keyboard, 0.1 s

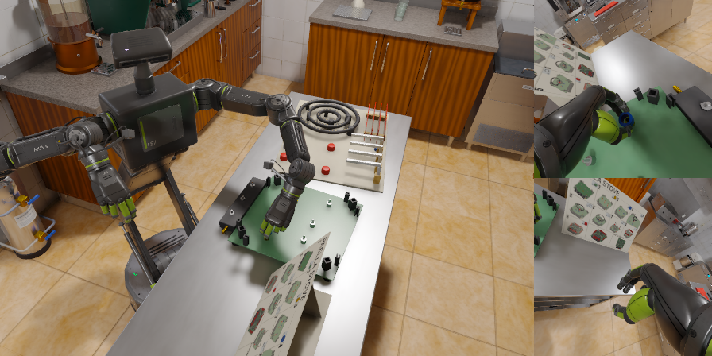R -353 782 753, 0 100 0, 63 0 -78, 28, tips 16 25 124, 24 69 125, 7 69 125, -10 41 66, -22 39 60. L 32 978 883, -21 97 10, 42 -1 91, 22, tips 14 -27 124, 24 -64 126, 6 -65 125, -10 -43 56, -22 -41 51. Base. Camera 1948, 2 65 76, 100 -3 0

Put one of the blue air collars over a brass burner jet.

R> x1 L> f2 x15
